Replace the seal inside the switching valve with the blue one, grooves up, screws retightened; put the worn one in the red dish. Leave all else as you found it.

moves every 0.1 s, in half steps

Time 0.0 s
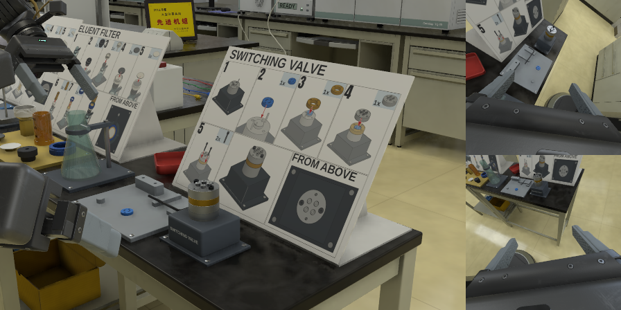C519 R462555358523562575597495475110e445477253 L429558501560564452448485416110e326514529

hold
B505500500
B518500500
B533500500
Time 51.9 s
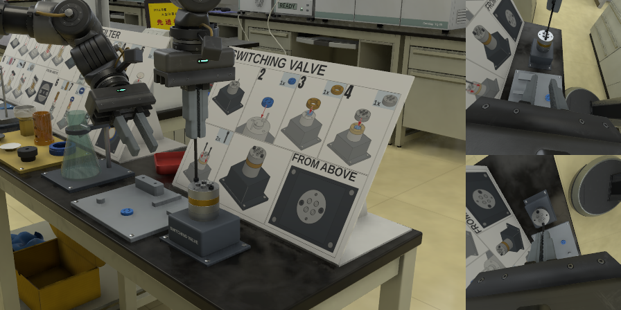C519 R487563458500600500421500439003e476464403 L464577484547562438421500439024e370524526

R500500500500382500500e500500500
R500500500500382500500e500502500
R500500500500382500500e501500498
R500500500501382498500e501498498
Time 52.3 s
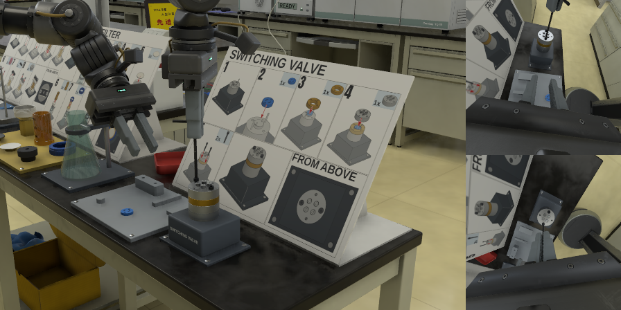C519 R487563459500600500493500400003e476464404 L464577484547562438421500439024e370524526

R500500500500382500500e501498498
R500498500500382500500e501500498
R500498500500382500500e502500497
R500498500500382500500e502500497
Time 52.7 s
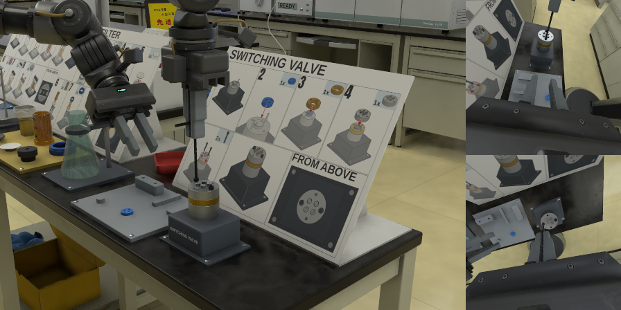C519 R487563459500600500569500427003e476464404 L464577484547562438421500439024e370524526

R500498500500382500500e501498498
R500498500500382500500e501498498
R500498500500382500500e501500498
R500498500500382500500e501500498
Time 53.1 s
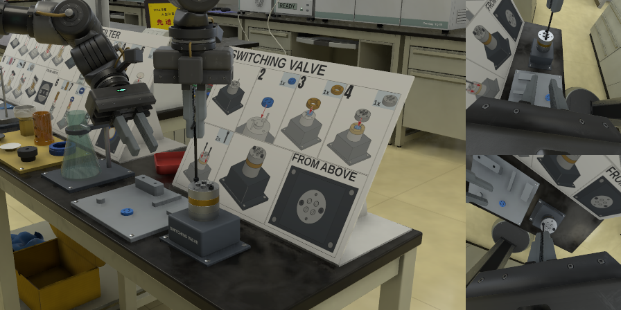C519 R487563459501600500600499502003e476464404 L464577484547562438421500439024e370523526

R500498500502382501500e501498498
R500498500502382501500e500496500
R500498500500390500500e500500500
R500494500
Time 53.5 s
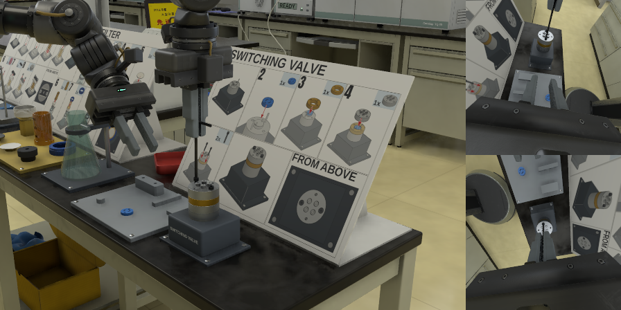C519 R487562459500600500567500574003e476464403 L464577484547562438421500439024e370523526

R500492500500488500500
R500490500500508500500
hold
hold
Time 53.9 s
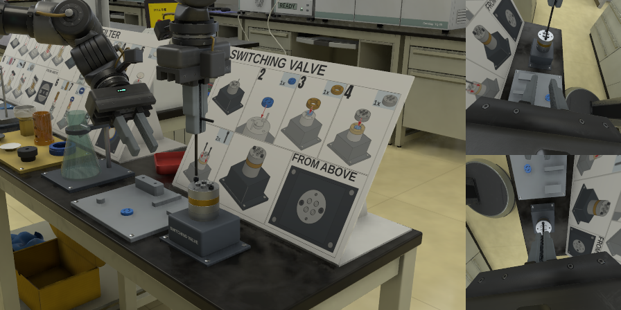C519 R487561459500600500563500577003e476463403 L464577484547562438421500439024e370523526

hold
R504500495500516500500
R507500490500532500500
R513500483500540500500
